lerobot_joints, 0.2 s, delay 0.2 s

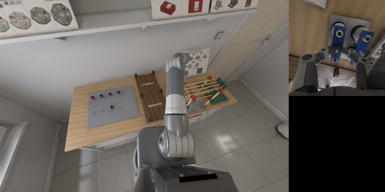R joints 6 71 -33 57 17 71 97, 733 -263 104, 0 0 -100, -90 -44 0, 22, tips 0 -24 175, 30 126 155, 0 22 177, -30 113 167. Torso joints 907. Base. Head -5 57. Camera 10 151 923, 54 -4 -84, -8 -100 0
{"j1.pos": 6.1, "j2.pos": 71.4, "j3.pos": -33.1, "j4.pos": 56.6, "j5.pos": 16.6, "j6.pos": 71.4, "j7.pos": 96.6, "grip.pos": 15, "thumb_x.pos": 0.0, "thumb_y.pos": -24.2, "thumb_z.pos": 174.9, "index_x.pos": 30.3, "index_y.pos": 126.4, "index_z.pos": 154.8, "middle_x.pos": 0.0, "middle_y.pos": 21.6, "middle_z.pos": 177.0, "ring_x.pos": -30.3, "ring_y.pos": 113.2, "ring_z.pos": 166.6, "t1.pos": 906.9, "forward.pos": 0.0, "left.pos": 0.0, "turn_left.pos": 0.0, "pan.pos": -4.6, "tilt.pos": 57.1}

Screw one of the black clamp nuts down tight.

{"j1.pos": 5.5, "j2.pos": 69.5, "j3.pos": -33.5, "j4.pos": 58.0, "j5.pos": 16.2, "j6.pos": 72.0, "j7.pos": 96.5, "grip.pos": 20, "thumb_x.pos": 0.0, "thumb_y.pos": -29.1, "thumb_z.pos": 175.2, "index_x.pos": 30.3, "index_y.pos": 126.5, "index_z.pos": 154.7, "middle_x.pos": 0.0, "middle_y.pos": 26.4, "middle_z.pos": 177.4, "ring_x.pos": -30.3, "ring_y.pos": 110.8, "ring_z.pos": 168.5, "t1.pos": 907.0, "forward.pos": 0.0, "left.pos": 0.0, "turn_left.pos": 0.0, "pan.pos": -4.6, "tilt.pos": 57.1}
